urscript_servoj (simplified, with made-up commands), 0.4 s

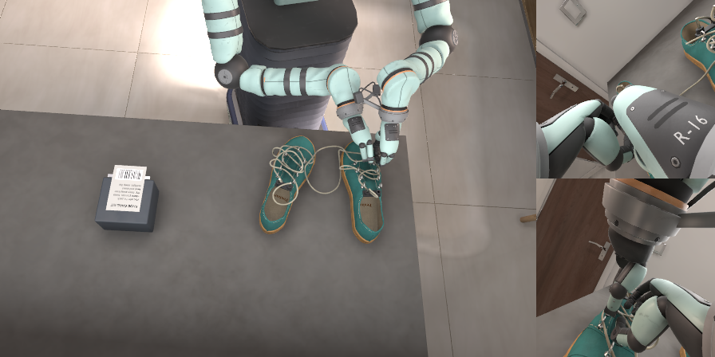R joints 41 9 -47 97 -3 -83 107, 551 46 88, 54 28 -79, 84 -23 49, 7, tips 14 25 91, 15 54 92, 6 36 62. L joints 50 23 -35 100 54 -106 79, 553 64 89, 3 -4 -100, -99 11 -4, 0, tips 14 -31 91, 16 -43 92, 6 -37 56. Torso joints 249. Base. Camera 917 -356 1014, -36 14 -92, 23 97 6
right: servoj([0.7169, 0.1554, -0.8266, 1.6961, -0.0453, -1.4561, 1.8593])
right: rq_move(232)
right: set_thumb([0.014, 0.025, 0.091])
right: set_index([0.015, 0.054, 0.092])
right: set_middle([0.006, 0.036, 0.062])
left: servoj([0.8758, 0.4098, -0.6174, 1.7384, 0.9346, -1.8419, 1.3796])
left: rq_move(255)
left: set_thumb([0.014, -0.031, 0.091])
left: set_index([0.016, -0.043, 0.092])
left: set_middle([0.006, -0.037, 0.056])
set_torso([0.249])
set_base([0.000, 0.000, 0.0000])

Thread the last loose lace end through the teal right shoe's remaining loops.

right: servoj([0.7185, 0.1513, -0.8242, 1.6926, -0.0424, -1.4582, 1.8582])
right: rq_move(241)
right: set_thumb([0.014, 0.028, 0.091])
right: set_index([0.015, 0.051, 0.092])
left: servoj([0.8753, 0.4103, -0.6171, 1.7391, 0.9347, -1.8411, 1.3791])
left: set_thumb([0.015, -0.034, 0.089])
left: set_index([0.017, -0.039, 0.090])
set_base([0.000, 0.000, 0.0002])
